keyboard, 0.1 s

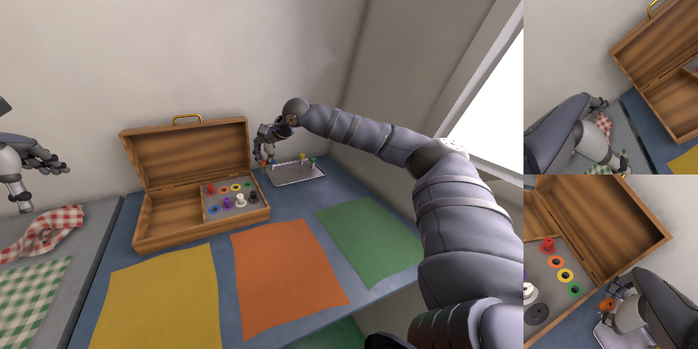R 8 342 523, 0 100 0, -67 0 74, 16, tips 15 30 124, 24 61 125, 6 60 125, -10 42 56, -22 41 51. L -423 223 259, 0 100 0, 34 0 -94, 96, tips 15 12 123, 21 -106 124, 4 -106 125, -13 -107 122, -28 -104 102. Base. Head -20 37. Camera 478, 0 61 80, 100 0 0

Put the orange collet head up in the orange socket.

R> a16 s6 x15
